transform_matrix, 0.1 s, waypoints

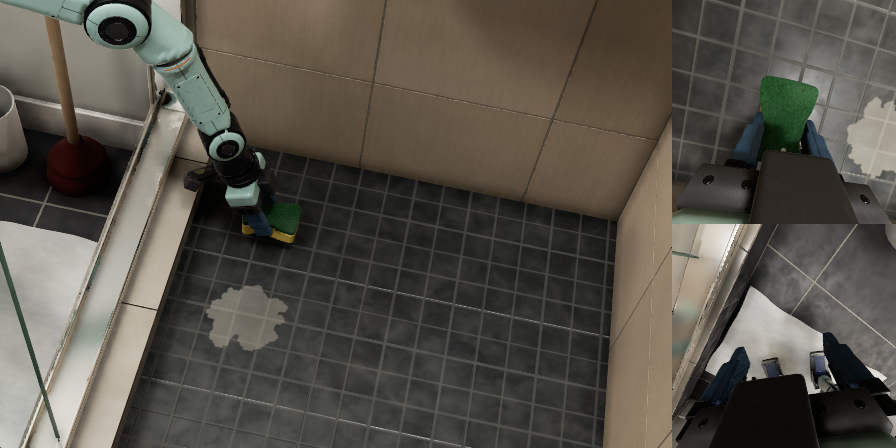R 298 0 313, 0 0 -100, 0 -100 0, 94. L 227 611 149, 23 26 -94, 75 -66 0, 47. Camera 1151 -13 1766, -43 37 -82, 55 83 8
right matrix: 1.000 0.000 0.000 0.298 0.000 -1.000 0.000 0.000 0.000 0.000 -1.000 0.313; gripper: 0.094
left matrix: 0.623 0.749 0.226 0.227 0.702 -0.662 0.262 0.611 0.346 -0.005 -0.938 0.149; gripper: 0.047

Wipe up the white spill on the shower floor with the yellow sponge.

right matrix: 1.000 0.000 0.000 0.297 0.000 -1.000 0.000 0.000 0.000 0.000 -1.000 0.313
left matrix: 0.542 0.812 0.215 0.179 0.756 -0.583 0.297 0.651 0.367 0.002 -0.930 0.128; gripper: 0.045
